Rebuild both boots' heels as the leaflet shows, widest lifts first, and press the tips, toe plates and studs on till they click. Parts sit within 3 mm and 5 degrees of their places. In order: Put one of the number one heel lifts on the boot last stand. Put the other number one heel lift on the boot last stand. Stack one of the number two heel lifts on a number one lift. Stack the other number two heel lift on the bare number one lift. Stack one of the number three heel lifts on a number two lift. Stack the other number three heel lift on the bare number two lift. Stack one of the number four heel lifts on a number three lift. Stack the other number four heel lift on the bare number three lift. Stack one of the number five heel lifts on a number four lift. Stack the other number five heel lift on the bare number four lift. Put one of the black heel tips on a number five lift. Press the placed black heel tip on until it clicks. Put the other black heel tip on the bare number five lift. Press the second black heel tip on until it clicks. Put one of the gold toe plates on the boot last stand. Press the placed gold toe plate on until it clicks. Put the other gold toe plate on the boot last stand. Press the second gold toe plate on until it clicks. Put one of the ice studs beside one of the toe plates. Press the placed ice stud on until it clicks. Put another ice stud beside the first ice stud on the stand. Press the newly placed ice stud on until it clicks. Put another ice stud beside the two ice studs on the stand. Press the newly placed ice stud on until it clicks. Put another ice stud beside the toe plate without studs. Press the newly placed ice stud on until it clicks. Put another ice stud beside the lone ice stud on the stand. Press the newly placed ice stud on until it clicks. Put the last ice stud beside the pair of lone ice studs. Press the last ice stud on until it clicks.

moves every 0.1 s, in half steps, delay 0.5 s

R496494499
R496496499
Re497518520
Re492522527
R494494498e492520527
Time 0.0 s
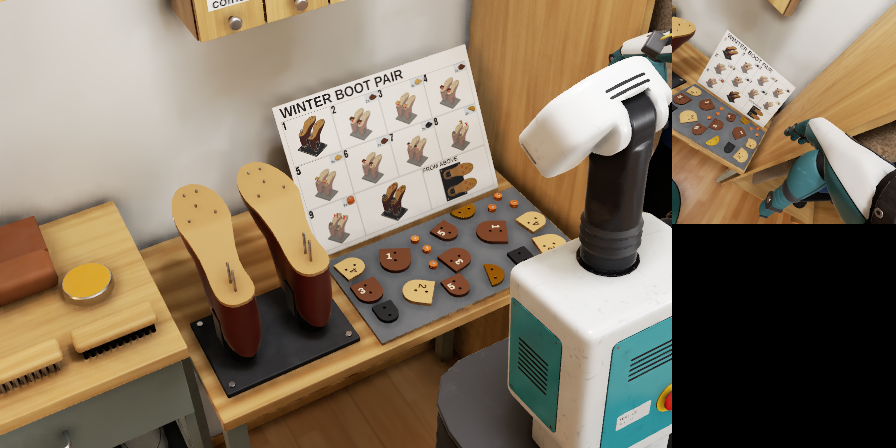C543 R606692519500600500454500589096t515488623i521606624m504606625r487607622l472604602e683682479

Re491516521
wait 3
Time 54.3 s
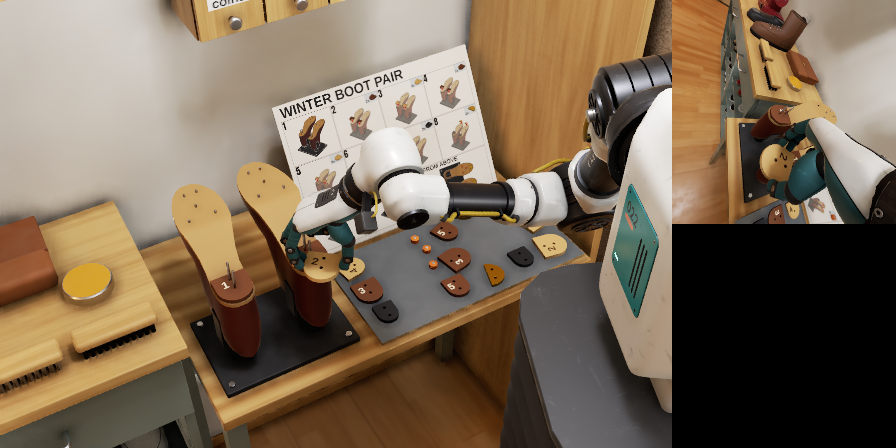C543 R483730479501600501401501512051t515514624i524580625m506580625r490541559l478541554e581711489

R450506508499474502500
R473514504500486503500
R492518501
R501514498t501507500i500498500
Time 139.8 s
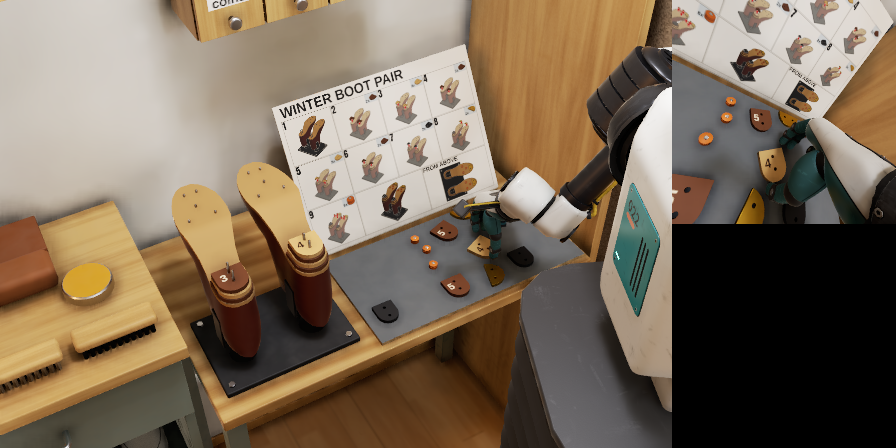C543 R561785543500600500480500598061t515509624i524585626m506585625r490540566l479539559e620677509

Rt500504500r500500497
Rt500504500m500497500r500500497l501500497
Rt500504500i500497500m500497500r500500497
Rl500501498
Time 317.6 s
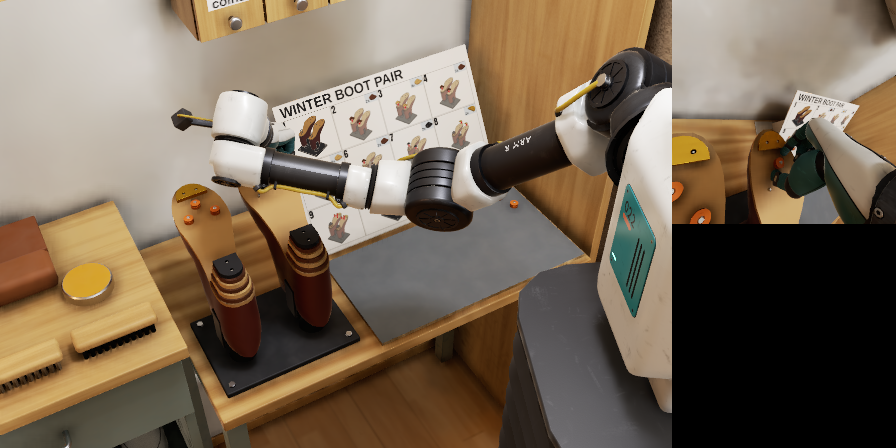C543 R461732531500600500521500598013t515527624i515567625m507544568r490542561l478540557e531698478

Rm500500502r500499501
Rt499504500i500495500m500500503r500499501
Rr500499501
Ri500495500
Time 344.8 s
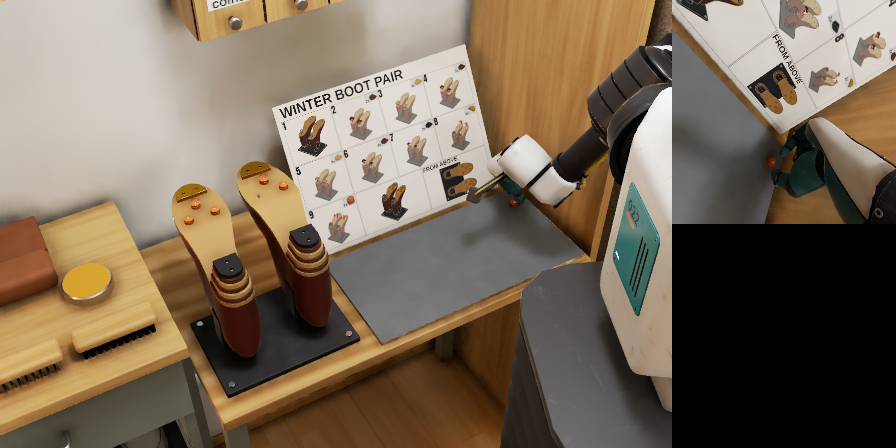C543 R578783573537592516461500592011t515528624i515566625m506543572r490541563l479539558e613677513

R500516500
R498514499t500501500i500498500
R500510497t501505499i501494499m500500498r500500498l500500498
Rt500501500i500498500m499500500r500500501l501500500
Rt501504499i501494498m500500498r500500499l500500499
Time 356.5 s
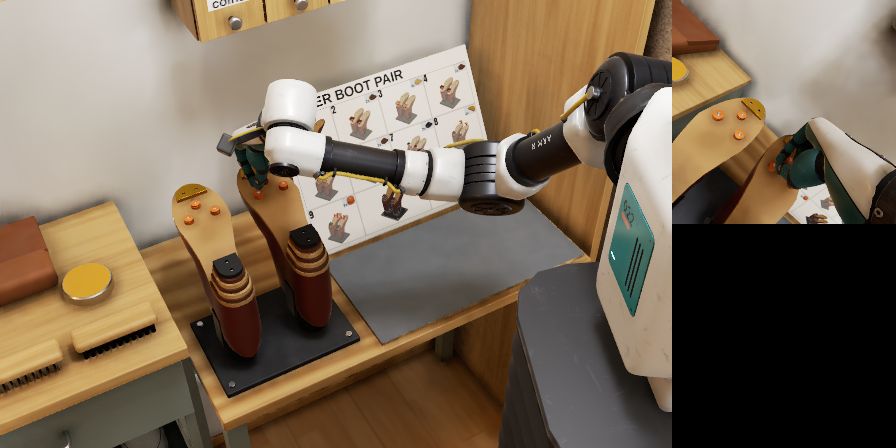C543 R459726522500600500439500579000t515543622i518552624m506544569r491540561l480539555e550703490

Rt500497501m500500502r500500502
Rr500500502l500500502
hold
Rl501500500
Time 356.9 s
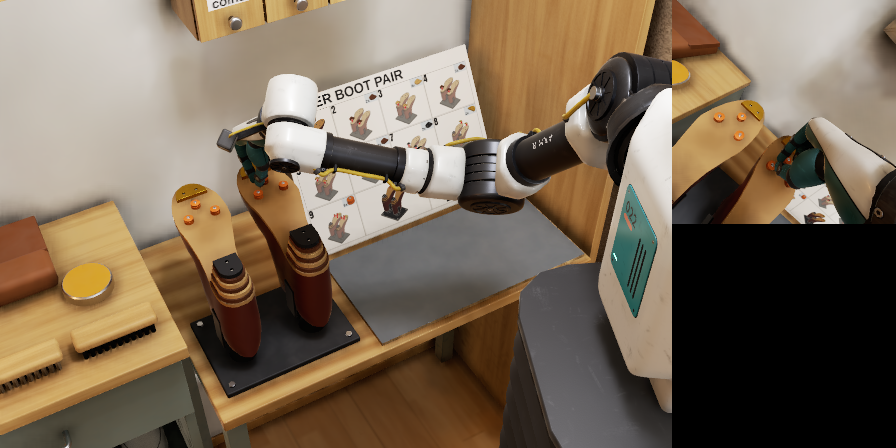C543 R459725521500600500439500579000t515541623i517553625m506543572r490540564l479539558e550703490

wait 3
R502484497t500492500i499508499
R505472497t500480500i499520499
R519474492500506500500t500469500i499530499
R541486484500512500500t500473500i499527500
R571502472500520500500
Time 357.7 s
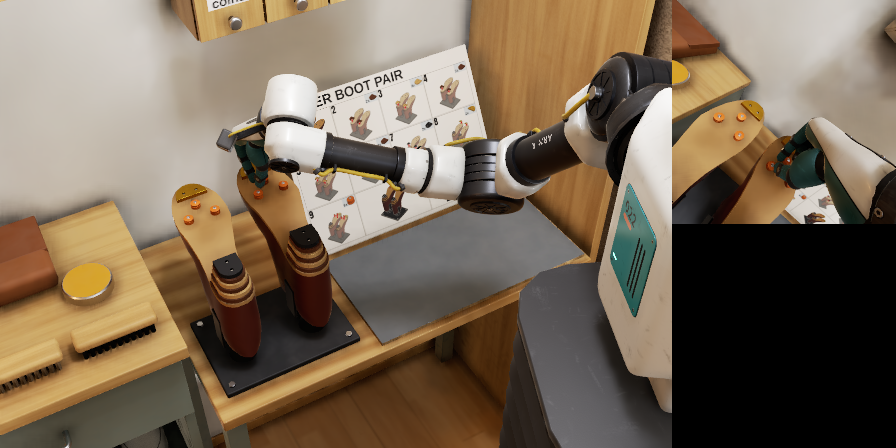C543 R459725521500600500439500579000t515538624i516556626m506543574r490540566l479539560e550703490

R596510464500528500500
R615522456500532500500
R619528454500530500500t500499500
R620538452498526499500
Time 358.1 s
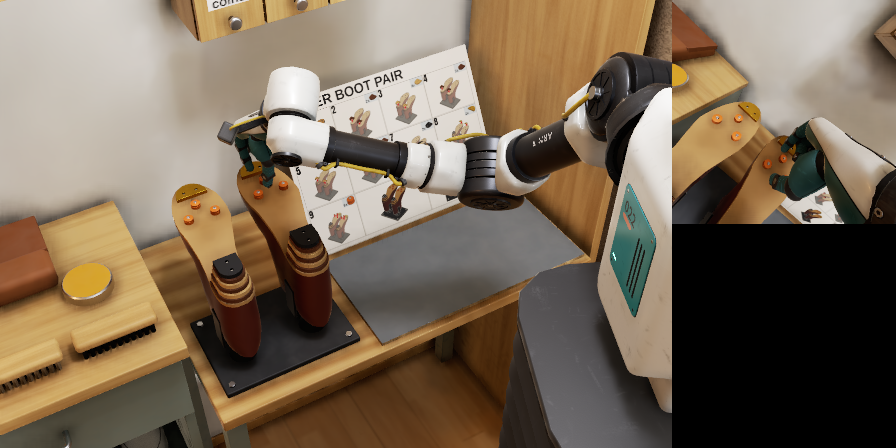C543 R463721520500600500442500582037t515512625i515583625m506544574r490540566l479539560e552703492

R619542454498524499500
R617546456500518497500
R617550456500514497500
R616552457
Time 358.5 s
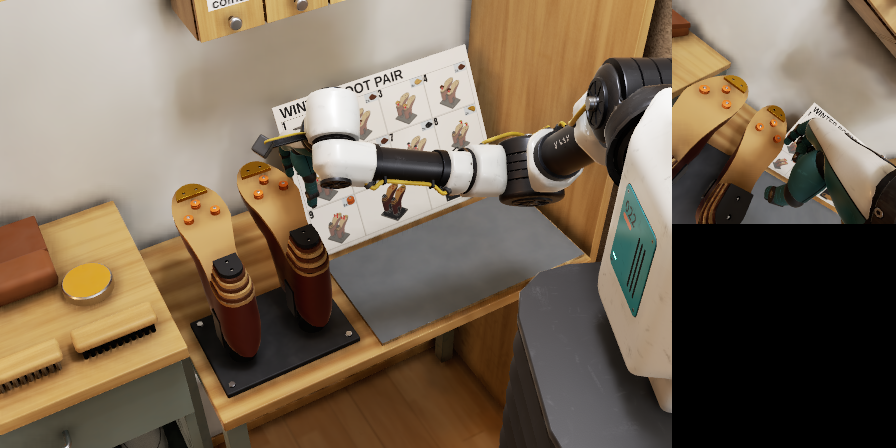C543 R484726513499600500459499591047t515504624i515589625m506544574r490540566l479539560e570705496

R614552460498504499500
R611550463
R600546467500500500500
R577538474
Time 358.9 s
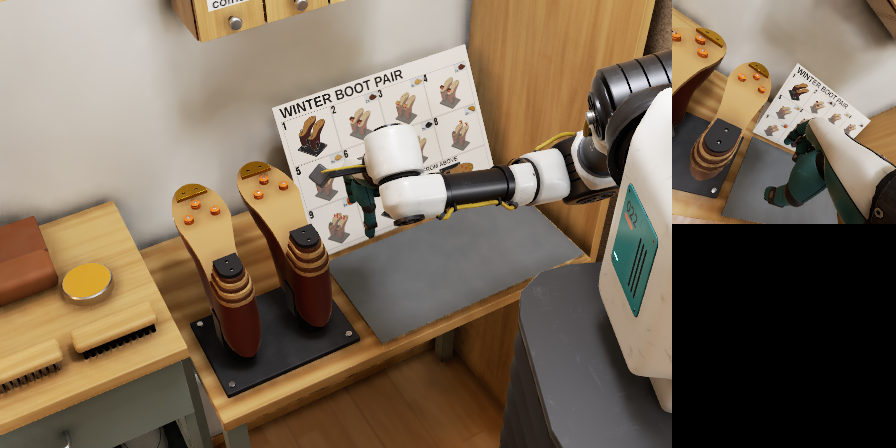C543 R505734505499600500471499596047t515504624i515589625m506544574r490540566l479539560e586705497

R549528483
R522516492
hold
hold
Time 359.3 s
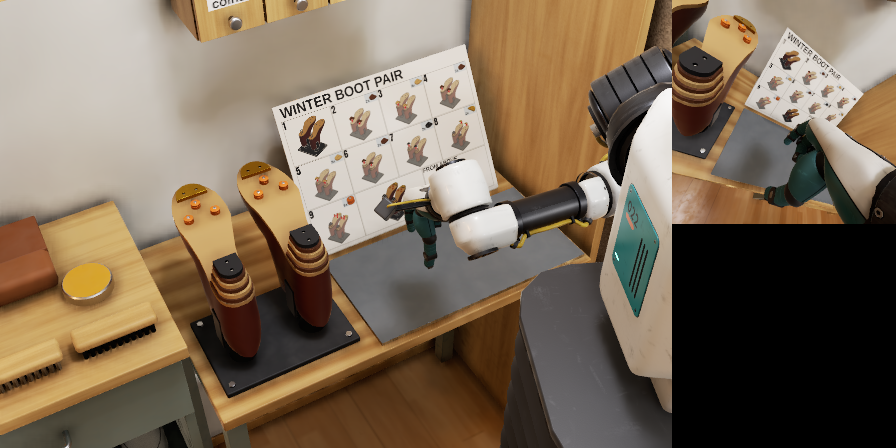C543 R528744498500600500473500596047t515504624i515589625m506544574r490540566l479539560e610703492

R498498496
hold
hold
hold
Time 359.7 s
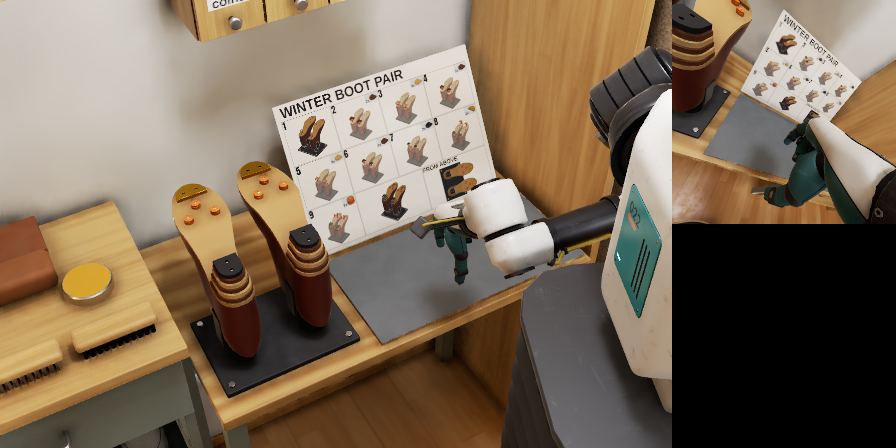C543 R537749496499600500473500596047t515504624i515589625m506544574r490540566l479539560e623700485

hold
hold
hold
hold
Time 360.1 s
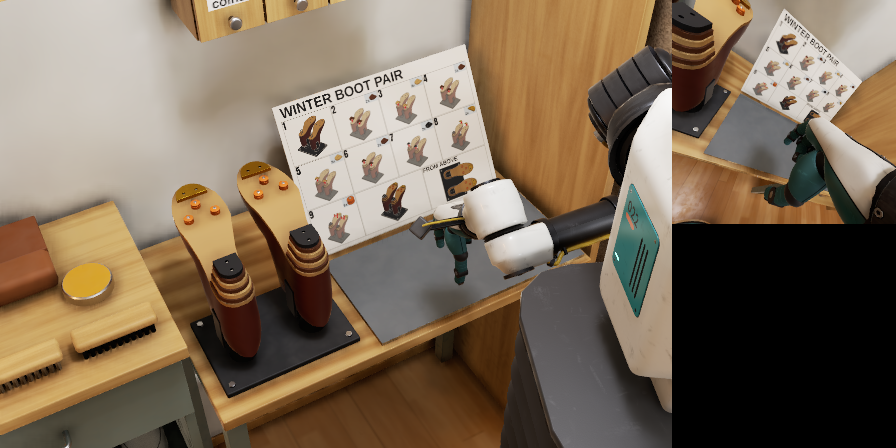C543 R537749496500600500473500596047t515504624i515589625m506544574r490540566l479539560e624700484

hold
hold
hold
hold
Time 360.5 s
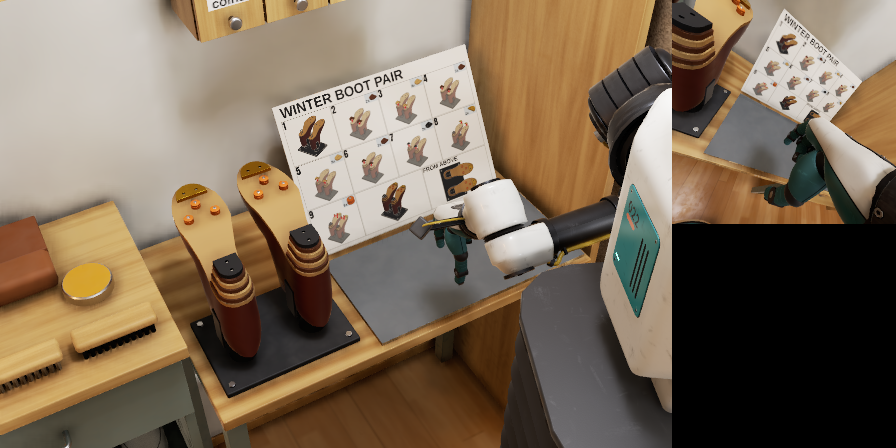C543 R537749496500600500473500596047t515504624i515589625m506544574r490540566l479539560e623700484

hold
hold
hold
hold
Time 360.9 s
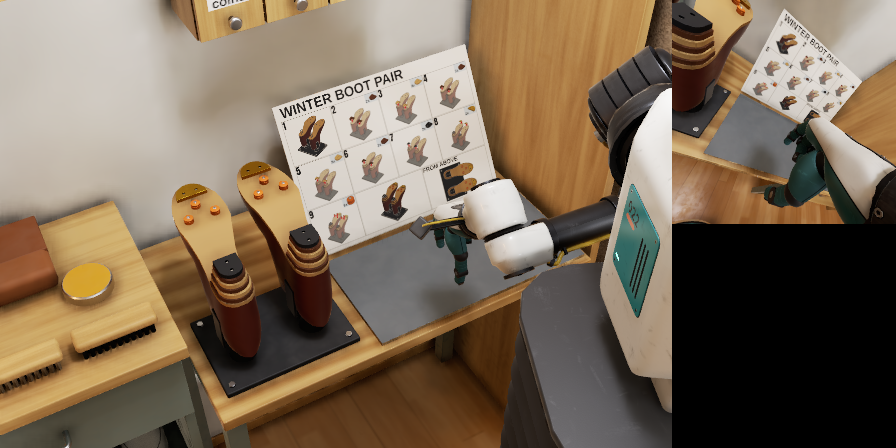C543 R537749496500600500473500596047t515504624i515589625m506544574r490540566l479539560e623700484

done
